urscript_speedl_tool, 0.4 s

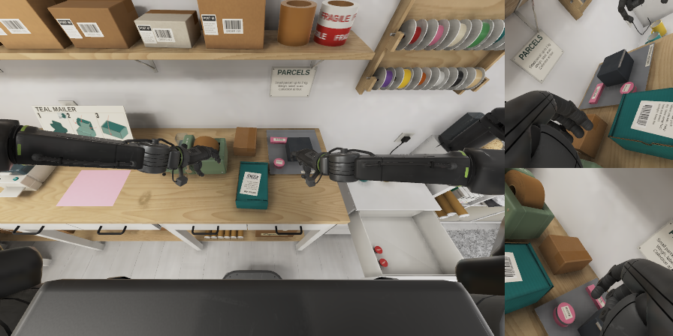R 164 497 355, -7 99 15, -42 -17 89, 40, tips 13 3 98, 13 75 99, 5 36 63, -8 33 55, -18 33 50. L -149 477 345, 11 98 13, -69 17 -71, 60, tips 13 -3 105, 17 -75 105, 3 -76 105, -11 -76 102, -23 -77 91. Base. Head 0 54. Camera 1585, 0 81 58, 100 0 0

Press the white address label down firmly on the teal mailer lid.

speedl(in_tool([-0.004, 0.000, -0.002, 0.00, 0.00, -0.01]), a=5) # right
rq_move(127) # right
set_thumb([0.000, 0.000, 0.000]) # right
set_index([0.000, 0.000, 0.000]) # right
set_middle([0.000, 0.000, 0.000]) # right
set_ring([0.000, 0.000, 0.000]) # right
set_little([0.000, 0.000, 0.000]) # right
speedl(in_tool([-0.001, 0.002, -0.003, 0.00, 0.01, 0.00]), a=5) # left
rq_move(65) # left
set_thumb([0.000, 0.000, 0.000]) # left
set_index([0.000, 0.000, 0.000]) # left
set_middle([0.000, 0.000, 0.000]) # left
set_ring([0.000, 0.000, 0.000]) # left
set_little([0.000, 0.000, 0.000]) # left
set_base([0.000, 0.000, 0.000])
set_head([0.00, 0.00])
